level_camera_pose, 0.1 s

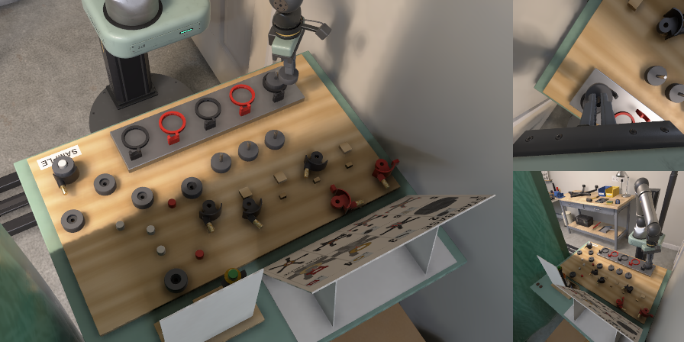R 163 1068 919, 16 99 -5, -33 0 -94, 6. Camera 1988, 6 86 50, 100 -7 0
R541767480516599495467500406006

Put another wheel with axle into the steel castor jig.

R529768478514599490440500420000
